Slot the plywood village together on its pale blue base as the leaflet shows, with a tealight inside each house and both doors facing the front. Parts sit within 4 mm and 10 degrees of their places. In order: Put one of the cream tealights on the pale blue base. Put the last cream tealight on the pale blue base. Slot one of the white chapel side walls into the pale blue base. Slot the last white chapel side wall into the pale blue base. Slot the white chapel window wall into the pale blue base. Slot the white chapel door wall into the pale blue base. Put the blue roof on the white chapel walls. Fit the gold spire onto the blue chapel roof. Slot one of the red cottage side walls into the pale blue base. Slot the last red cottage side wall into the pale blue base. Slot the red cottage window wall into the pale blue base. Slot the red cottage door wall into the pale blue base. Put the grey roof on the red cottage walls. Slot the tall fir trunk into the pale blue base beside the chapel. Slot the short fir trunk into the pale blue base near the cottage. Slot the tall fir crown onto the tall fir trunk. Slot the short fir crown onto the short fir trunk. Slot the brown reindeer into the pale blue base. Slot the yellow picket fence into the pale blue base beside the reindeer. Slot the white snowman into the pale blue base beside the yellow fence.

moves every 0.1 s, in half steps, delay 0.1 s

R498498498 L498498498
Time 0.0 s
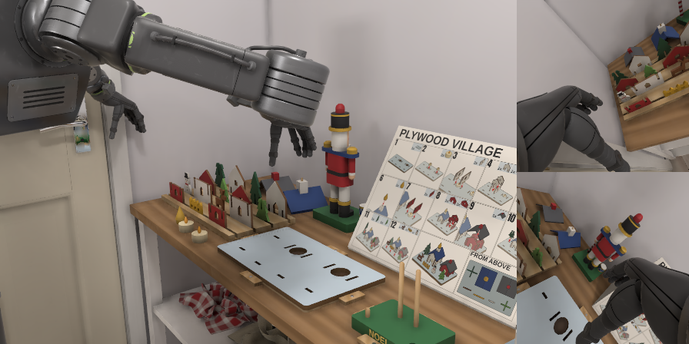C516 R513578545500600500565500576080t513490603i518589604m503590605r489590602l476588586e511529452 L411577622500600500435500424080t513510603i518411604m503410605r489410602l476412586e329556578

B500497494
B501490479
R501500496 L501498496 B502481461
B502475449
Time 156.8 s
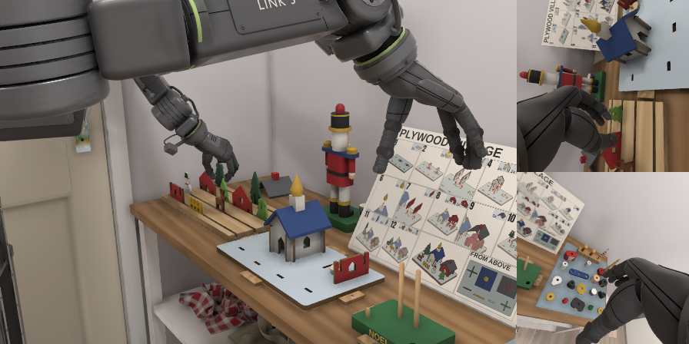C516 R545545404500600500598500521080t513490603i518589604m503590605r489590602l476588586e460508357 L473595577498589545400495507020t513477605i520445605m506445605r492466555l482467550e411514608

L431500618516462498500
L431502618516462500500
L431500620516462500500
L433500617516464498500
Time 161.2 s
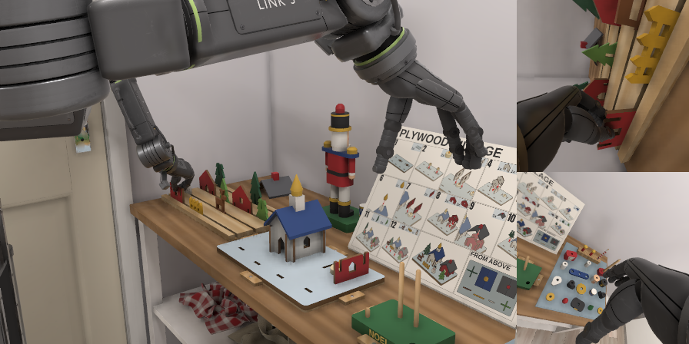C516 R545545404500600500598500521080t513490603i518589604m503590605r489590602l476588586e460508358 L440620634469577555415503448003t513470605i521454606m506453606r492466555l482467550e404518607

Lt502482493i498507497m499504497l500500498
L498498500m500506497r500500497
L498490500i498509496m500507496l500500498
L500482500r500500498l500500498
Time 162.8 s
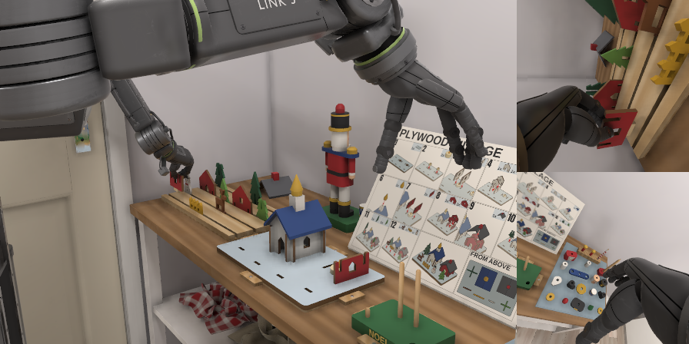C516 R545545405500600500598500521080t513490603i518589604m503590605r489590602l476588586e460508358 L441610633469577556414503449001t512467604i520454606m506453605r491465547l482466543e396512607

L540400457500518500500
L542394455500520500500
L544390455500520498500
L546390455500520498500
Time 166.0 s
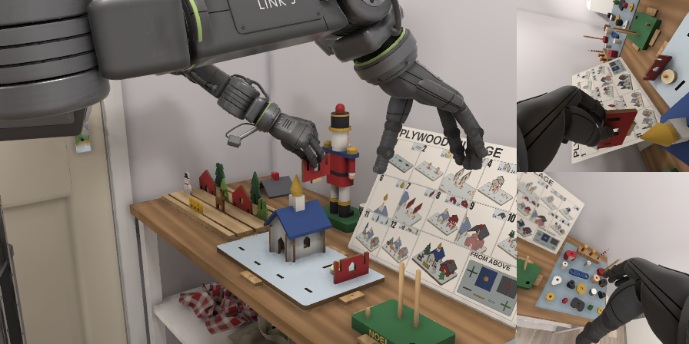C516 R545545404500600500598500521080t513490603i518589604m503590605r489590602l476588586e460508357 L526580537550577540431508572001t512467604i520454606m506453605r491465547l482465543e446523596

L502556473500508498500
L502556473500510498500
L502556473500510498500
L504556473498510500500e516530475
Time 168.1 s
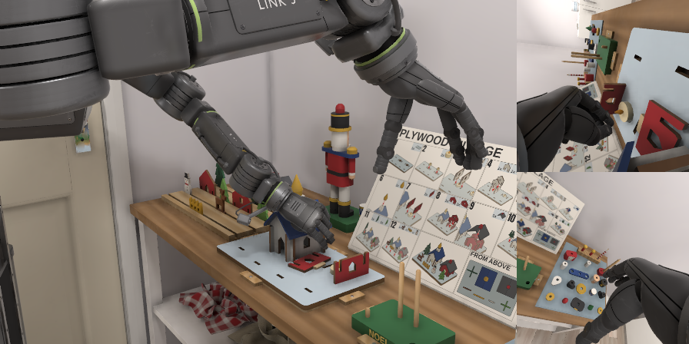C516 R545545404500600500598500521080t513490603i518589604m503590605r489590602l476588586e460508357 L530616519558576529447509584000t512464603i520456605m505455604r492464548l482466544e453547578

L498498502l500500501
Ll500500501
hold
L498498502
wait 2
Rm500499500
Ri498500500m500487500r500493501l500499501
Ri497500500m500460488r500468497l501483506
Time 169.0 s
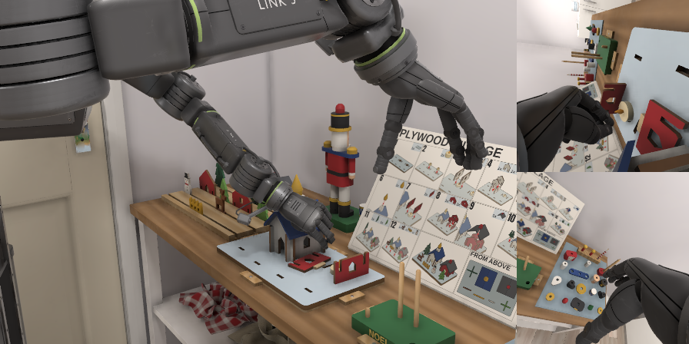C516 R545545404500600500598500521080t513490603i518589604m503589605r489590602l476588586e460508357 L530616519558576529447509584000t513463604i520456605m505455604r492465551l482466546e453547578

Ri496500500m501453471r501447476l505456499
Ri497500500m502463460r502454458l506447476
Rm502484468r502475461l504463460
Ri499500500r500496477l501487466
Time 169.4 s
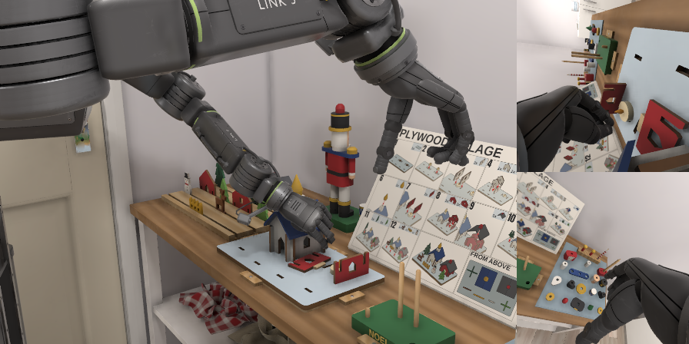C516 R545545404500600500598500521063t513490603i514589604m504541579r491539582l481546585e460508357 L530616519558576529447509584000t513463604i520456605m505455604r492465551l482466546e453547578

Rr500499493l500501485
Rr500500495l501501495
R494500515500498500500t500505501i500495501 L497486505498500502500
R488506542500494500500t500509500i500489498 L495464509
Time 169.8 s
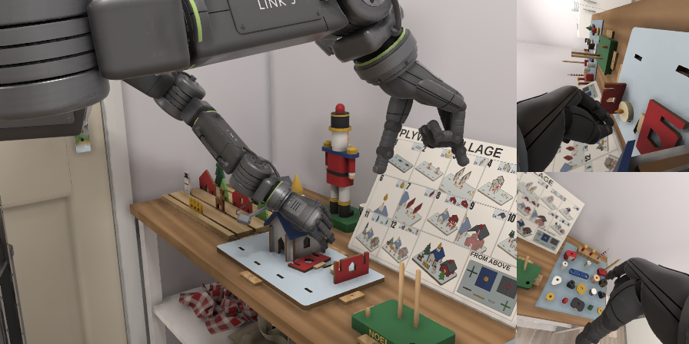C516 R545545404500600500598500521061t513489603i513589604m505537563r491534559l482533552e460508357 L530616519558576529447509584000t513463604i520456605m505455604r492465551l482466546e453547578

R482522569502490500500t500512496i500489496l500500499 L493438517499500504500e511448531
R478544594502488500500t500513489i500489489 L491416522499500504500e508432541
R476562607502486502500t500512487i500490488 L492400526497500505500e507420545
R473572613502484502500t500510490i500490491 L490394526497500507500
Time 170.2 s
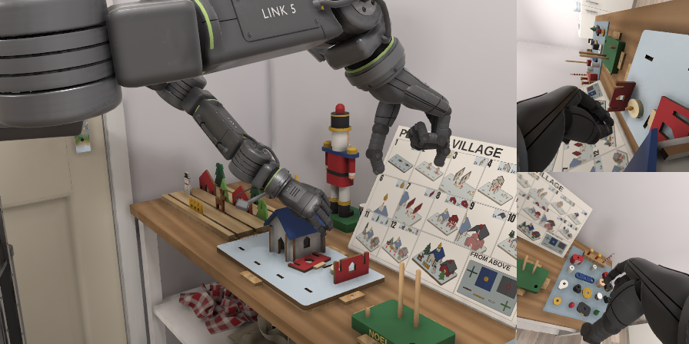C516 R543549416500600501597500526037t513505598i513573598m505537563r492534556l482533550e465512360 L529606522556578528447508584000t513463604i520456605m505455604r492465551l482466546e454537584

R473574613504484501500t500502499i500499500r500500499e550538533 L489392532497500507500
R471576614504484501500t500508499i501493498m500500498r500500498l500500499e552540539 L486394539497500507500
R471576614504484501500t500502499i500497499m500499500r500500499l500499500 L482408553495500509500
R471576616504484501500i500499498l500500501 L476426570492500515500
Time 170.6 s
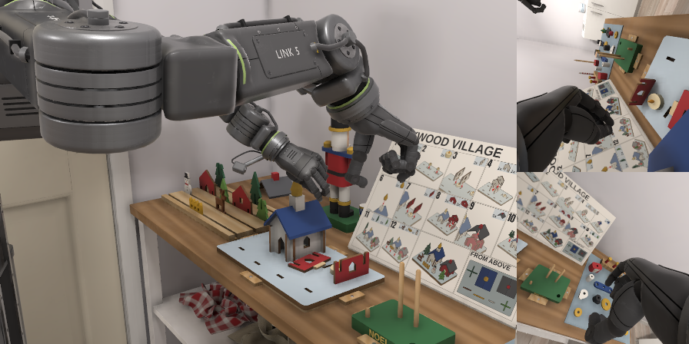C516 R539561432498600502594501534028t513511593i513567593m505537562r492534555l482533550e470516364 L528591526554580527446508584000t513463604i520456605m505455604r492465551l482466546e453526590

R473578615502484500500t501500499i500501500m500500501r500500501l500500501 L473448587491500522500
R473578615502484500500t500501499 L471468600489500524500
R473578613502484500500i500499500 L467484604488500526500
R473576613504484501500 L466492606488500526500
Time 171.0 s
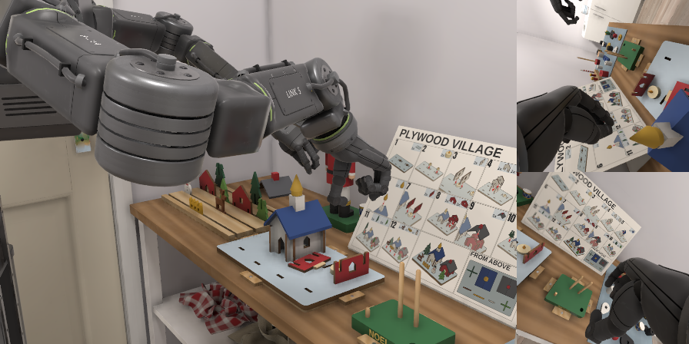C516 R534576453497600503590501543024t513514591i514565591m505537563r492534556l482533550e481529375 L523581541544587523446506584000t513463604i520456605m505455604r492465551l482466546e443510600

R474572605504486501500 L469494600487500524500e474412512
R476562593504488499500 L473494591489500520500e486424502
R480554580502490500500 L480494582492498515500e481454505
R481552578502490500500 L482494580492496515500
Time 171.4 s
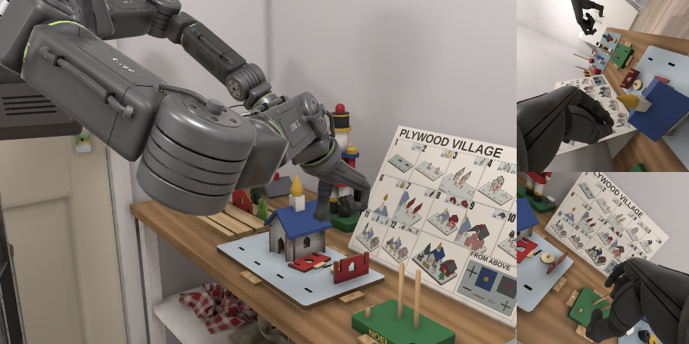C516 R531586469496600505587501550023t513515590i513564591m505537563r492534556l482533550e485536384 L518581555533593516446504584000t513463604i520456605m505455604r492465551l482466546e439500601

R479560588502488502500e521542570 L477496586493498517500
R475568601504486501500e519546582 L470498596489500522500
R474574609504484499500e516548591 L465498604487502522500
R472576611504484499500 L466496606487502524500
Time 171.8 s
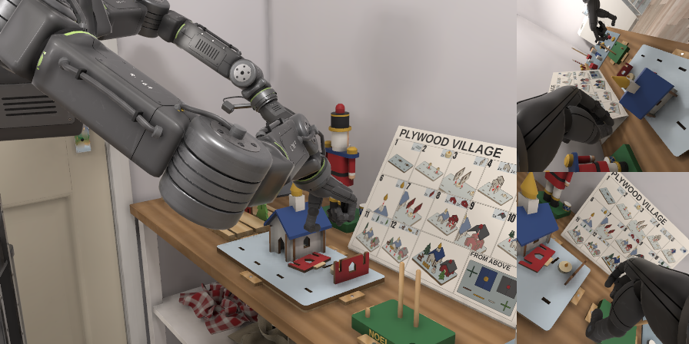C516 R527596483495600505583501555023t513515590i513564591m505537563r492534556l482533550e488544396 L514581569523596513445503583000t513463604i520456605m505455604r492465551l482466546e431502605

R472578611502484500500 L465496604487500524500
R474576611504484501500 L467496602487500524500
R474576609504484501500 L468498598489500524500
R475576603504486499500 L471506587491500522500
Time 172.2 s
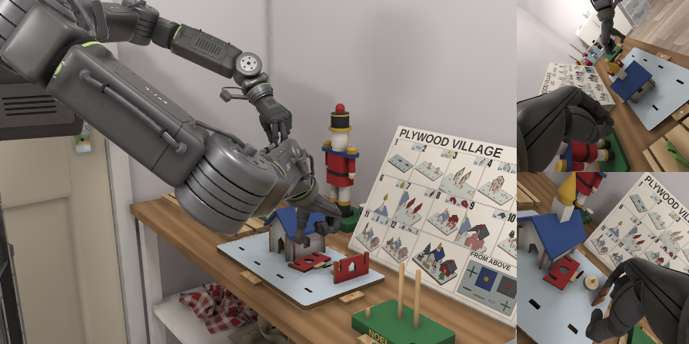C516 R523609503494600506578501563023t513515590i513564591m505537563r492534556l482533551e489552412 L508580587510599505445501583000t513463604i520456605m505455604r492465551l482466546e425506606

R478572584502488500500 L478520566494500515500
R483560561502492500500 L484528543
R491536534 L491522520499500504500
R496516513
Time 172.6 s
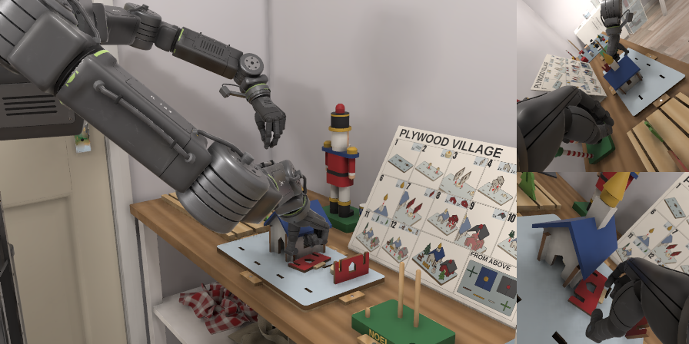C516 R519622518493599507573501569023t513515590i513564591m505537563r492534556l482533551e487558428 L503583600500600500445500583000t513463604i520456605m505455604r492465551l482466546e427509606

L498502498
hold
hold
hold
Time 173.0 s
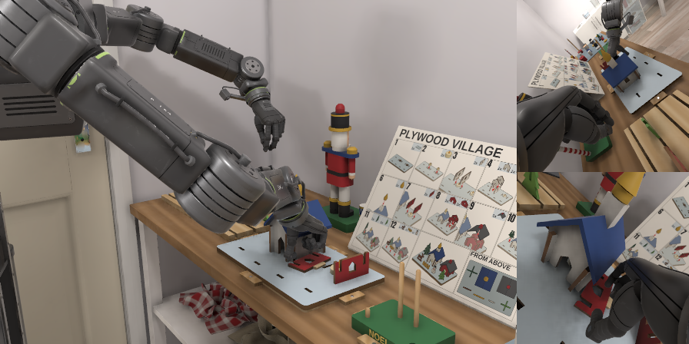C516 R519624520493599508572500569023t513515590i513564591m505537563r492534556l482533551e486559430 L503585600499600500445500583000t513463604i520456605m505455604r492465551l482466546e428509606

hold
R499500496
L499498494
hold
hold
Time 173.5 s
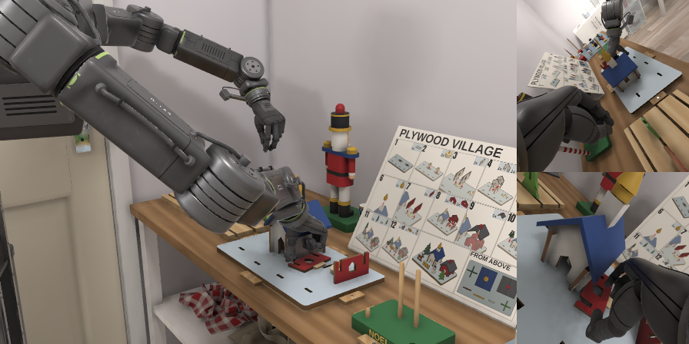C516 R519624520493599508572500569023t513515590i513564591m505537563r492534556l482533551e486559430 L503585600499600500445500583000t513463604i520456605m505455604r492465551l482466546e428509606

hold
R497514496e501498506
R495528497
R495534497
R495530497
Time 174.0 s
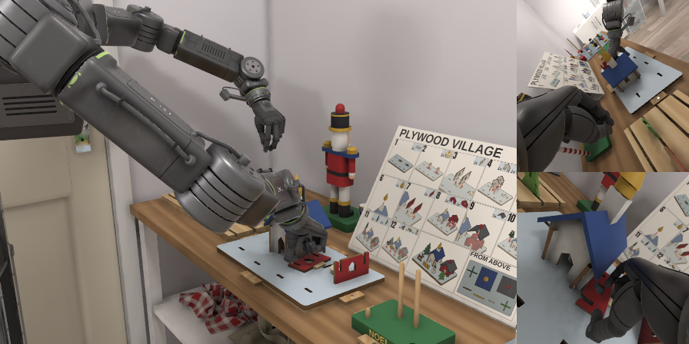C516 R519626520493599507572500569023t513515590i513564591m505537563r492534556l482533551e486559431 L503585600499600500445500583000t513463604i520456605m505455604r492465551l482466546e428509605

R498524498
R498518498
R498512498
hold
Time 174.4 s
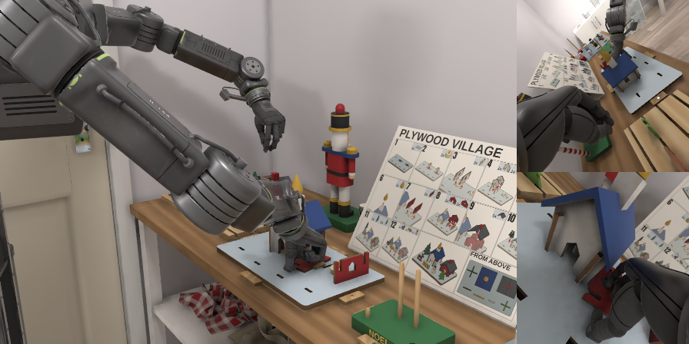C516 R519631520493599508572500569023t513515590i513564591m505537563r492534556l482533551e484560432 L503585600499600500445500583000t513463604i520456605m505455604r492465551l482466546e428509606

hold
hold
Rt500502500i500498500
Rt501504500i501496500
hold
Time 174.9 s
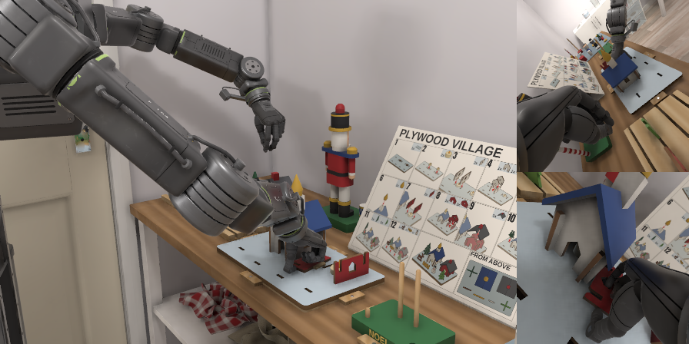C516 R519631520493599508572499569022t513516590i514564591m505537563r492534556l482533551e484560432 L503585600499600500445500583000t513463604i520456605m505455604r492465551l482466546e428509605

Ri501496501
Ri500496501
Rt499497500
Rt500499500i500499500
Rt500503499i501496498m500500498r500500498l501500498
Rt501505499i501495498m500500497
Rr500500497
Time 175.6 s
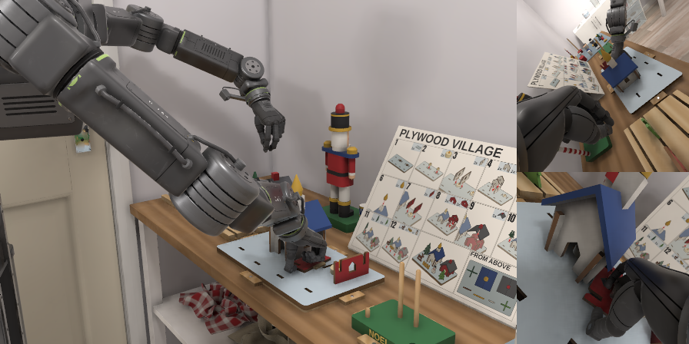C516 R519631520493599508572499569018t514518590i514561591m505537562r492534555l482533550e484560433 L503585600499600500445500583000t513463604i520456605m505455604r492465551l482466546e428509605

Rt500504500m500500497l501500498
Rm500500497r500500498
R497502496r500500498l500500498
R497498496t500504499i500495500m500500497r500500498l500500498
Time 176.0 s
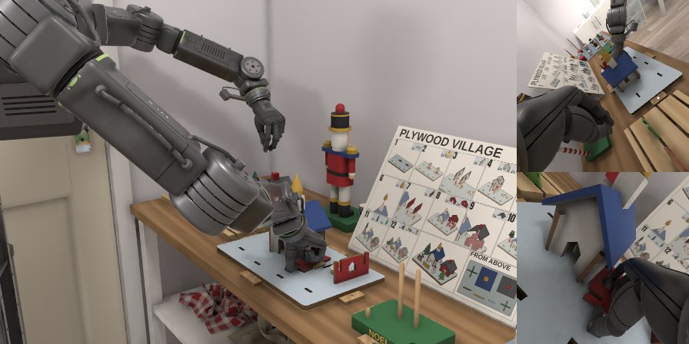C516 R519631520493599508572499569017t514519590i514561590m505537558r492533552l483533547e484560432 L503585600499600500445500583000t513463604i520456605m505455604r492465551l482466546e428509605

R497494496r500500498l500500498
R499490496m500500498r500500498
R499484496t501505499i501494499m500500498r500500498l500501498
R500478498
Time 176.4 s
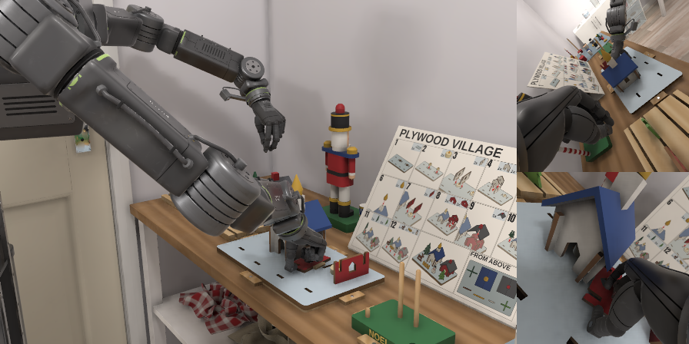C516 R519630519493599508572500569017t514519590i514560592m505537555r492533550l482533545e484560432 L503585600499600500445500583000t513463604i520456605m505455604r492465551l482466546e428509605

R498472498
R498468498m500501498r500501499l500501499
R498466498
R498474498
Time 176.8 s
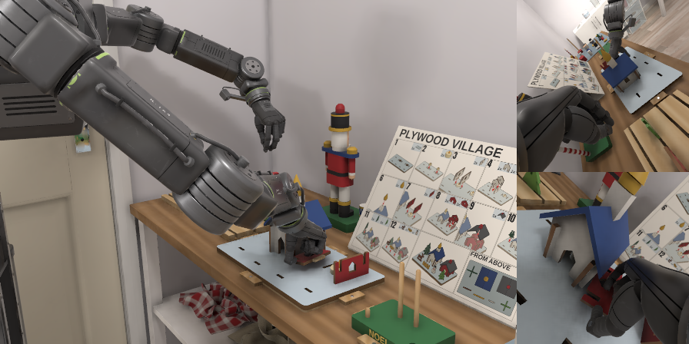C516 R519626519493599508572500569017t514519591i514559592m505538553r492534548l482534544e485559431 L503585600499600500445500583000t513463604i520456605m505455604r492465551l482466546e428509606

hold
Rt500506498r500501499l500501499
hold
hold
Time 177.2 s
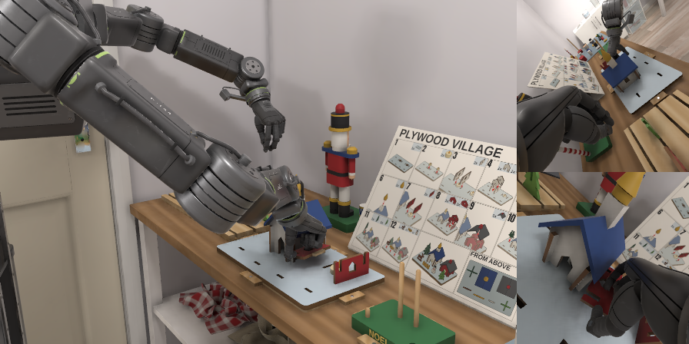C516 R518624520493599508572500569017t514519591i514560592m505538552r492535548l482535543e486558430 L503585600499600500445500583000t513463604i520456605m505455604r492465551l482466546e428509605

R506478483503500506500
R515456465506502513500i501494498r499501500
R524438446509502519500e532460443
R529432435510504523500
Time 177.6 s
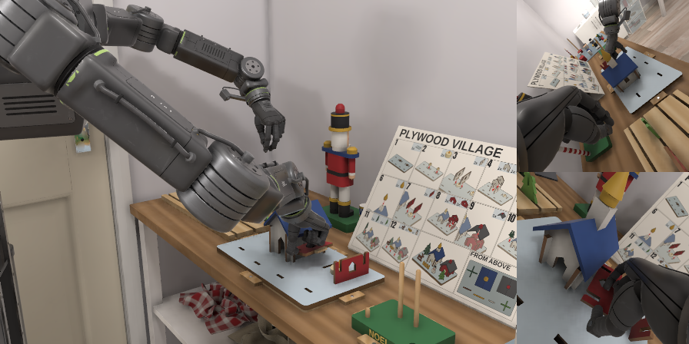C516 R520620517489599509573502569017t514519591i514560592m505538552r492535547l481536543e487557427 L503585600499600500445500583000t513463604i520456605m505455604r492465551l482466546e428509606

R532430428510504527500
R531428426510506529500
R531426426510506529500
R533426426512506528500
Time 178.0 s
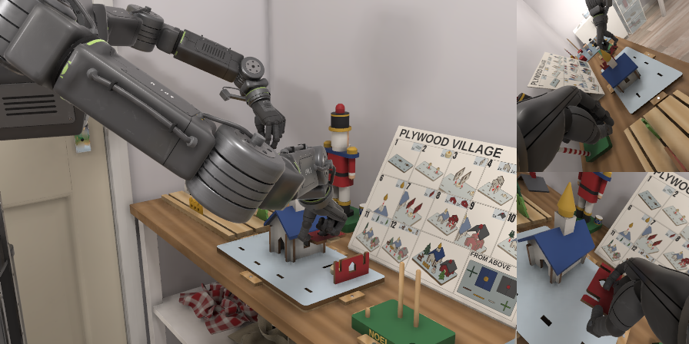C516 R525607504473595516574510566017t514519591i514560592m505538552r491536547l481536543e492548412 L503585600499600500445500583000t513463604i520456605m505455604r492465551l482466546e428509605

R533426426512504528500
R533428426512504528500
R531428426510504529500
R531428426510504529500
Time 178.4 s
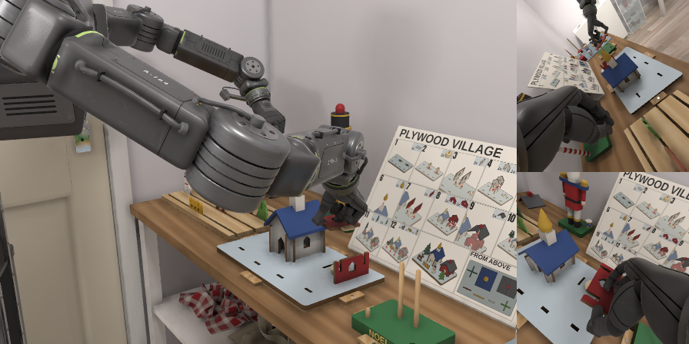C516 R530596494460589522574517565017t514519591i514560592m505538552r491536547l481536543e493543405 L503585600499600500445500583000t513463604i520456605m505455604r492465551l482466546e428509606

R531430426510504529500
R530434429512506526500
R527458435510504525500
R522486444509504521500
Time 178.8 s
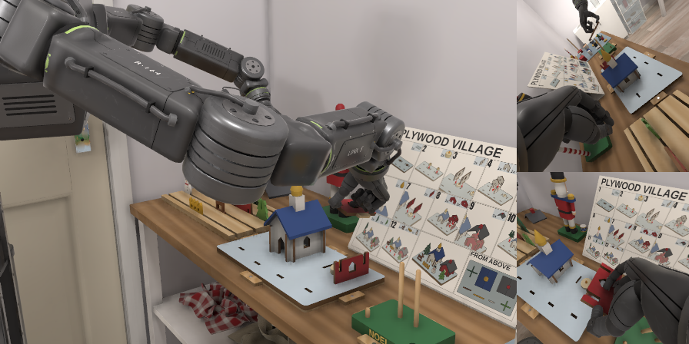C516 R535585482448580529573524564017t514519591i514560592m505538552r491536547l481536543e493538398 L503585600499600500445500583000t513463604i520456605m505455604r492465551l482466546e428509606

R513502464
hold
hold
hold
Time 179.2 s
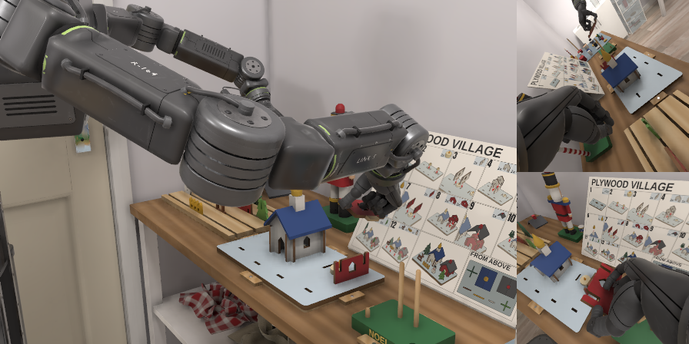C516 R538584477442575532571528564017t514519591i514560592m505538552r491536547l481536543e492538396 L503585600499600500445500583000t513463604i520456605m505455604r492465551l482466546e428509606

hold
L503472477497498496500t500500499i499500500m500500501l500501501
L510448456495496493500t500505500i500496500m500496501r500500502l501501502
L514442435488492488500t500511501i501490500m500491501r500500503l501501503e479480507
Re505494503 L516454421483488482500t500513501i501489500m500490500l501501503
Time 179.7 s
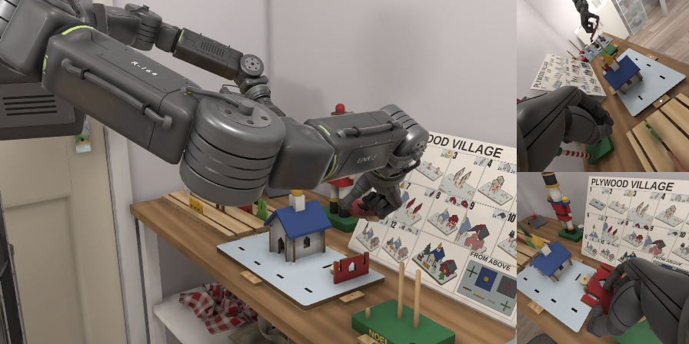C516 R538584477442575532571528564017t514519591i514560592m505538552r491536547l481536543e492538396 L504582598501600499444502583000t512464603i519455605m505454605r492465551l482467546e426508606

L522474404479484479500i500492500m500493500l500501502
R500498498 L525488387476482475500r500500502
L528496376476482473500l500500501
L529498370474480474500
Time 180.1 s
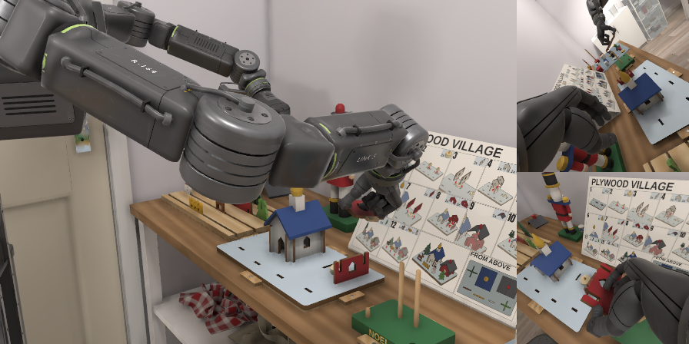C516 R538584477442575532571528564017t514519591i514560592m505538552r491536547l481536543e492537396 L508576583512599489439516577019t512476604i520445605m505444605r492465554l482468549e423507607

L530500368474480474500r500501501e509546495
L530500368473480472500e513558492
L530500368473480472500e514572488
L529500370473480472500e521582481
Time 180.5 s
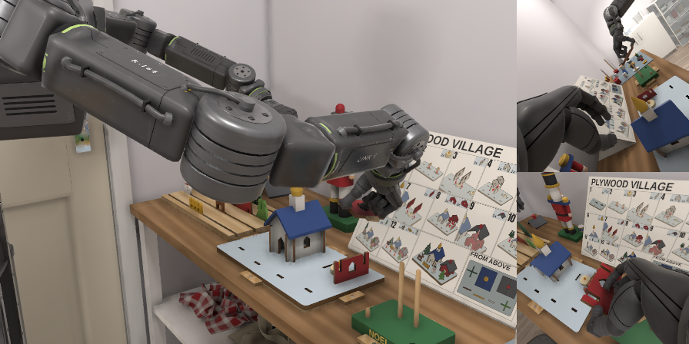C516 R538584477442575532571528564017t514519591i514560592m505538552r491536547l481536543e492537396 L515576561529593478435536567020t513477604i520445605m505444605r492466556l482468550e423513606

L529500368473480472500
L530500368473480472500
L530500368473480470500
L530502366473480470500
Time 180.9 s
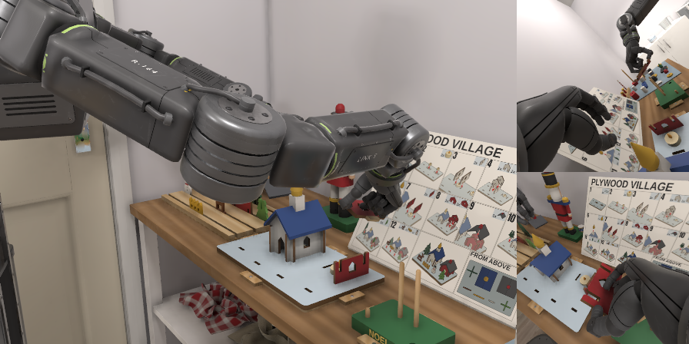C516 R538584477442575532571528564017t514519591i514560592m505538552r491536547l481536543e492537396 L522576537548582468436557551020t513477604i520445605m505444605r492466556l482468550e430529601

L530502366473480472500
L530502366473480472500
L530502368473480472500
L530502368473478472500e529622382
